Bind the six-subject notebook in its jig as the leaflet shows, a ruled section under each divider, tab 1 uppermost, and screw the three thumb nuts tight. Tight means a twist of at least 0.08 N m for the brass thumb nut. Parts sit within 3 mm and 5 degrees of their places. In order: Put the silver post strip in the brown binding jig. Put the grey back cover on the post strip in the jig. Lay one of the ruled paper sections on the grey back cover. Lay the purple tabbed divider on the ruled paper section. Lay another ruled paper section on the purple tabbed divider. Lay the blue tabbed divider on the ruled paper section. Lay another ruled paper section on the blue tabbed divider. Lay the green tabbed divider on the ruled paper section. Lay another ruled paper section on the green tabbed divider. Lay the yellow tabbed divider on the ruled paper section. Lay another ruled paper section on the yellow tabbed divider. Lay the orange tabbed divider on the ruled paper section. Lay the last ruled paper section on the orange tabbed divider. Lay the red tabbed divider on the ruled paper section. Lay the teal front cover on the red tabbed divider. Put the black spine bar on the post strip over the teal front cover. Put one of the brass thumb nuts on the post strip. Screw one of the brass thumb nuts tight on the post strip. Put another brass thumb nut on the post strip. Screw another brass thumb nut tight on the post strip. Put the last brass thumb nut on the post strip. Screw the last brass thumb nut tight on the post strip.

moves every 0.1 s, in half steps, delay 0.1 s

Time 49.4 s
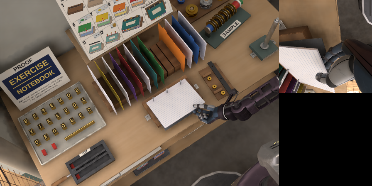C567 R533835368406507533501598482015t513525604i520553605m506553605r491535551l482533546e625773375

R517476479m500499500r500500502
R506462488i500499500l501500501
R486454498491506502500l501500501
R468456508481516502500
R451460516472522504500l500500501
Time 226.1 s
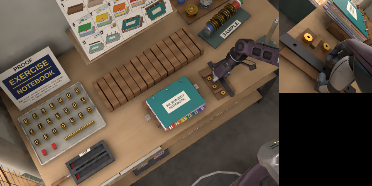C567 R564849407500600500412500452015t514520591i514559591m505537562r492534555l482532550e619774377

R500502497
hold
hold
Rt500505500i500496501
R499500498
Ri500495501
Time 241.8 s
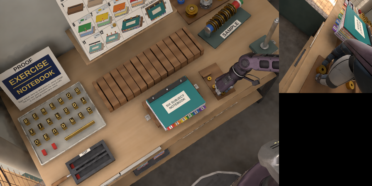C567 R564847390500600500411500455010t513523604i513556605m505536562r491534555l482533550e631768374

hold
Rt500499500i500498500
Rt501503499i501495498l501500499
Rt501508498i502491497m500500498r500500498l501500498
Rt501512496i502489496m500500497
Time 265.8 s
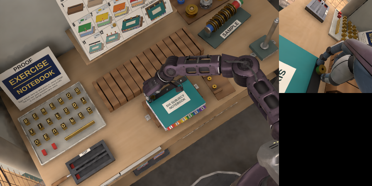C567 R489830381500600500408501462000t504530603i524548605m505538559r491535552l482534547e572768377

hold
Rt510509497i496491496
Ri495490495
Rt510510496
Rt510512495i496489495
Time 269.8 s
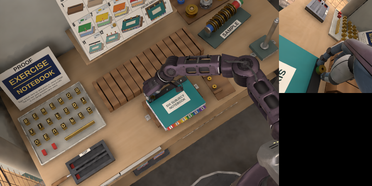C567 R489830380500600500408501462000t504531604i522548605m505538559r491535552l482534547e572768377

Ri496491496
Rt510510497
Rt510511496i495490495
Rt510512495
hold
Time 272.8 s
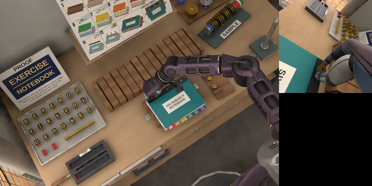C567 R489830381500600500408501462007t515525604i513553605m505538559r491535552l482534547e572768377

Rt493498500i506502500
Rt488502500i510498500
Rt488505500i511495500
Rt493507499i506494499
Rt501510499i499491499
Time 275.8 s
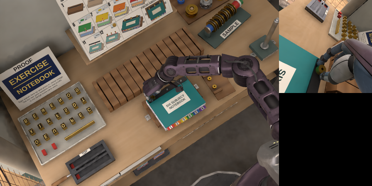C567 R489830381500600500408501462000t505530604i522548605m505538559r491535552l482534547e572768377

Ri495489495
Rt509512495
Rt509513495i497488495
hold
hold
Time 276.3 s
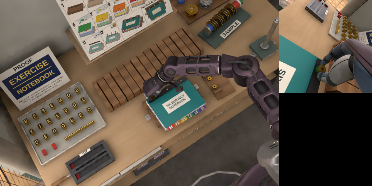C567 R489830381500600500408501461004t512527604i516551605m505538559r491535552l482534547e572768377

Rt502500500i498501500
Rt501496500i498504500
Rt501496500i499505500
Rt498497500i502503500
Rt492499500i507501500
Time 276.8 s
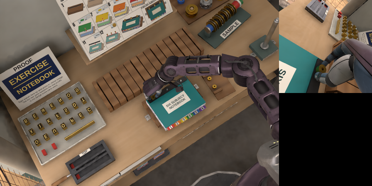C567 R490830380500600500408501462009t515524604i513554605m505538559r491535552l482534547e572768377

Rt488503500i511497500
Rt488505500i510495500
Rt495507499i505494499
Rt503510499i498490498
Rt509513497i494487496
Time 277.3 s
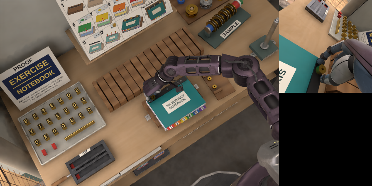C567 R489830381500600500408501462005t502527604i525551605m505538559r491535552l482534547e572768377

Rt511509498
hold
Ri496491497
Rt509509497i495490496
Rt510510496
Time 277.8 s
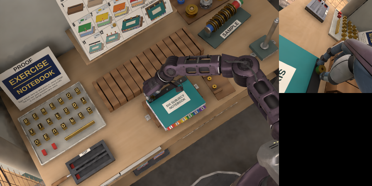C567 R489830381500600500408501462000t506530604i522548605m505538559r491535552l482534547e572768377

Ri495489495
Rt510512495
Ri497488495
Rt508514495
Rt504500500i498501500
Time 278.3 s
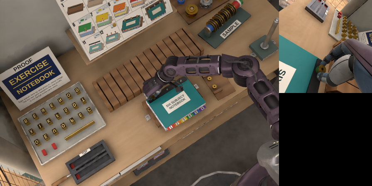C567 R489830380500600500408501461005t512527604i515551605m505538559r491535552l482534547e572768377

Rt503498500i499503500
Rt502496500i499505500
R500500497502500499500t500497500i500504500
Rt494498500i504502500
Rt489501500i509499500
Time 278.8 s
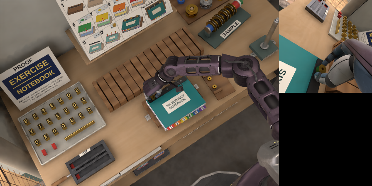C567 R490830381501600501408501462010t516523604i513555605m505538559r491535552l482534547e572768377

Rt487504500i511496500
Rt492506500i508494500
Rt499509499i501492499
Rt507512498i496488497
Rt510513497i494487496
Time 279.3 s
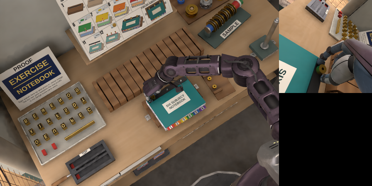C567 R490830381501600501408501462005t502527604i525551605m505538559r491535552l482534547e572768377

Rt510508498i495490496
hold
Rt509508497i495490496
Rt510510497
Rt510511496i495490495
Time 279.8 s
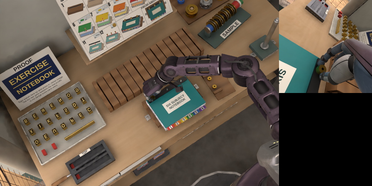C567 R489830380501600501408501461001t506530604i521549605m505538559r491535552l482534547e572768377

Ri496489495
Rt510513495
hold
hold
Rt503499499i498501500
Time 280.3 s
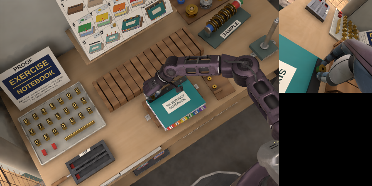C567 R490830381501600501408501461005t513527604i515551605m505538559r491535552l482534547e572768377

Rt502496499i498504500
Rt501496500i498504500
Rt497497500i503503500
Rt491500500i508500500
Rt487503500i511497500
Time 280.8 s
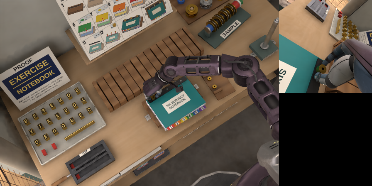C567 R490830381501600501408501462011t515523604i513555605m505538559r491535552l482534547e572768377

Rt489505500i510495500
Rt497507500i504493499
Rt505511499i497490498
Rt509513498i493487496
Rt510509499
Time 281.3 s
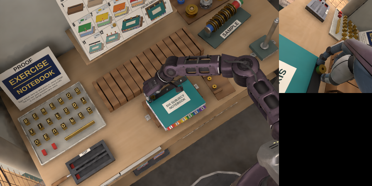C567 R490830381501600501408501462000t504530604i524549605m505538559r491535552l482534547e572768377

Rt510508498i496490496
Ri496491496
Rt510509497i496490496
Rt510510496i495490495
Rt510511495i496489495
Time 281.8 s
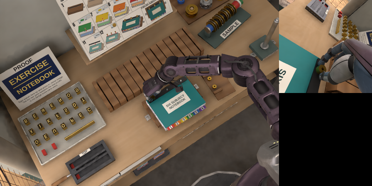C567 R489830380501600501408501461002t507529604i520550605m505538559r491535552l482534547e572768377

Rt510512495
Rt508513495i498487496
Rt507514495
Rt503500500i498500500
Rt502497500i499503500
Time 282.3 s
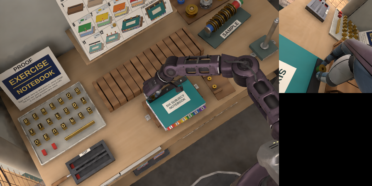C567 R490830381501600501408501461005t514527604i513552606m505538559r491535552l482534547e572768377

Rt501496500i499504500
Rt498497499i501503499
Rt493498500i506502500
Rt488502500i510499500
Rt488505500i511496500
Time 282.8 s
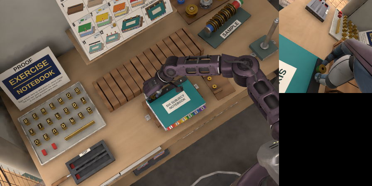C567 R490830381501600501408501462011t513523604i514556605m505538559r491535552l482534547e572768377

Rt493507499i506494499
Rt502509499i500491498
Rt508512498i495487497
Rt509512498i494487496
Rt510508499i495490497
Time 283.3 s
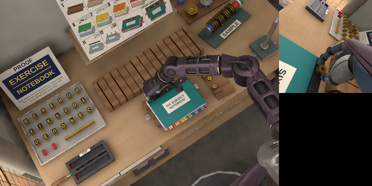C567 R490830381501600501408501462000t504530604i523549605m505538559r491535552l482534547e572768377

Rt510508498
Rt510509497i496490496
Rt510510496i496490495
Rt510511496i495489495
Rt510512496
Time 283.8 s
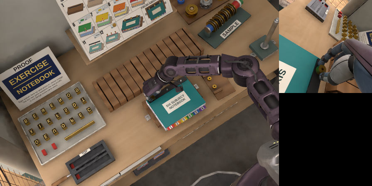C567 R489830380501600501408501461002t507529604i520550605m505538559r491535552l482534547e572768377

Rt510513495
Ri499487496
hold
Rt504498500i498502500
Rt503495500i499505500
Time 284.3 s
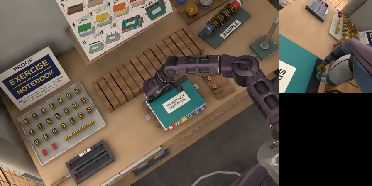C567 R490830381501600501408501462005t513527604i514552606m505538559r491535552l482534547e572768377

Rt500495500
Rt496497500i504502500
Rt490501500i509499500
Rt487504500i511496500
Rt490506499i508495499
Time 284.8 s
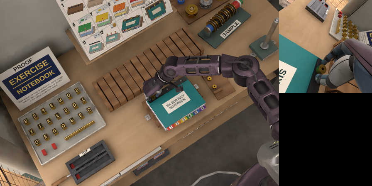C567 R490830380501600501408501461011t511522604i517556606m505538559r491535552l482534547e572768377

Rt498508499i502493498
Rt506511498i497489497
Rt510513498i494487496
Rt511508499i495490497
Rt510508499
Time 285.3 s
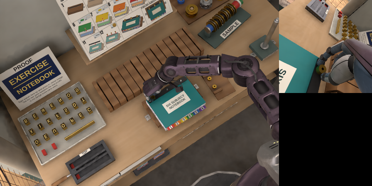C567 R490830381501600501408501462000t504531603i523548605m505538559r491535552l482534547e572768377

Rt510509498i495490496
Rt509510497
Rt509511496
Rt509512495i496488495
Rt509513495
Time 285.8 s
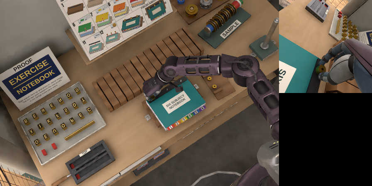C567 R489830380501600501408501461003t508528604i519550605m505538559r491535552l482534547e572768377

hold
hold
Rt502499499i499501500
Rt502496499i499504500
Rt502495500i499505500
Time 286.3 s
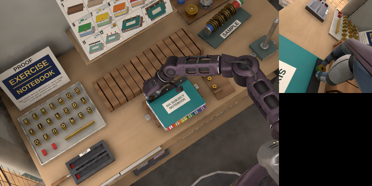C567 R490830381501600501408501461005t514527604i514552605m505538559r491535552l482534547e572768377

Rt498497500i501503500
Rt492499500i507501500
Rt488503500i511497500
Rt488505500i511495500
Rt495507500i505493500
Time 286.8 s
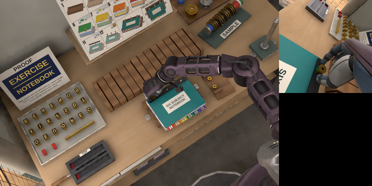C567 R490830381501600501408501462011t508523604i519555605m505538559r491535552l482534547e572768377

Rt503510499i498490498
Rt509513498i494487496
Rt511509498i494490496
hold
hold
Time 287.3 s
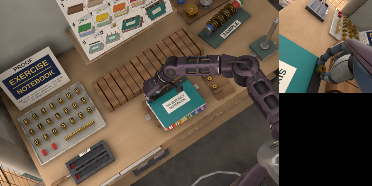C567 R490830381501600501408501462000t505531604i523548605m505538559r491535552l482534547e572768377

Rt509509497i496490496
Rt509510496
Rt509511495i495489495
Rt509512495
Rt509513495
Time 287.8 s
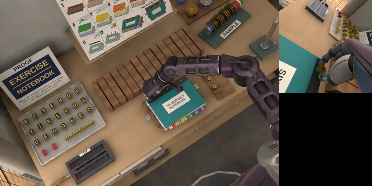C567 R489830380501600501408501461003t509528604i519550605m505538559r491535552l482534547e572768377

hold
Rt503500500i498500500
Rt502498500i498503500
Rt502495500i498505500
Rt500496500i500504500
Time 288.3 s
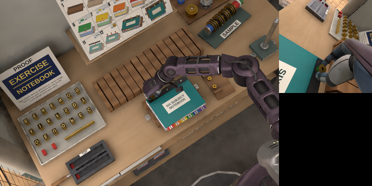C567 R490830381501600501408501461007t514526604i513553606m505538559r491535552l482534547e572768377

Rt495498500i505502500
Rt489502500i510498500
Rt487505500i511495500
Rt491506500i507494500
Rt500508499i501492498
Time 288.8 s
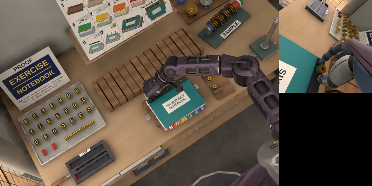C567 R490830381501600501408501462010t508524604i520555606m505538559r491535552l482534547e572768377

Rt507512498i495488497
Rt510513497i494487496
Rt510508498i495490497
Ri496491496
Rt510509498i496491496
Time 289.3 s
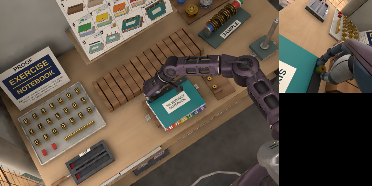C567 R490830380501600501408501462000t505531604i522548605m505538559r491535552l482534547e572768377

Rt510510497i496490496
Rt510510496i495489495
Rt510511495
Ri496488495
Rt508514495
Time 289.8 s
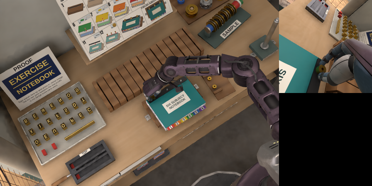C567 R489830380501600501408501461004t510528604i517551605m505538559r491535552l482534547e572768377

hold
Rt502499500i499502500
Rt502496500i499505500
hold
Rt497497500i503503500
